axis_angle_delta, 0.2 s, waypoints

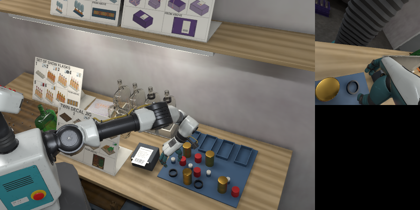R 116 -598 105, 0 0 -100, 5 100 0, 58, tips 15 10 124, 23 83 125, 6 83 126, -10 40 66, -21 39 60. Base. Camera -814 -241 1328, 72 -24 -65, -38 -92 -8

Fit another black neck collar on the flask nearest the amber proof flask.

position: -0.1 0.0 -1.1; gripper: 5.8; thumb: 0.0 0.0 0.0; index: 0.0 0.0 0.0; middle: 0.0 0.1 0.0; ring: 0.0 0.0 0.0; little: 0.0 0.0 0.0
base: 0.0 0.0 0.0
